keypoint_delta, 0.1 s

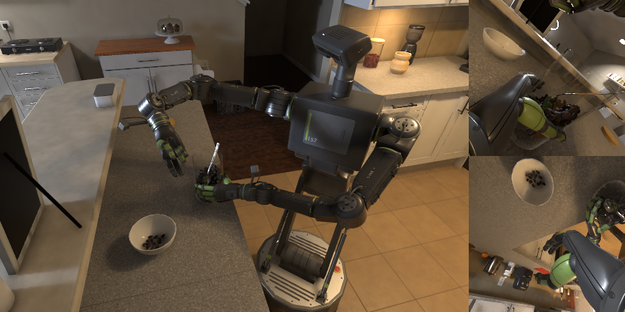R -171 515 651, 48 1 -88, 12 99 7, 50, tips 15 15 124, 23 80 125, 6 79 125, -10 41 66, -22 39 59. L -92 733 833, -61 16 78, 79 6 61, 96, tips 19 13 123, 20 -111 120, 4 -110 124, -12 -110 119, -28 -103 103. Camera 1727, 0 60 80, 100 0 0

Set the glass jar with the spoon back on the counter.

R499500500500496501501505501t500500500i500500500m500500500r500500499l500500500 L500497501497501497504502502t498447501i501524506m501517502r500502501l500502501
